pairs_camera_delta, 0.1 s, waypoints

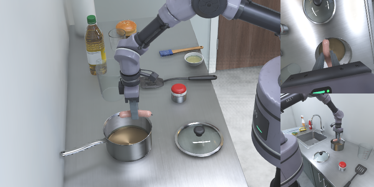R -19 69 1666, 8 77 64, -1 64 -77, 24. Camera 1254, -6 -77 -64

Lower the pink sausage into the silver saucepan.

position x=-30 y=+20 z=-11 rotation rx=-0.1 ry=+1.1 rz=+1.9 grip=-8
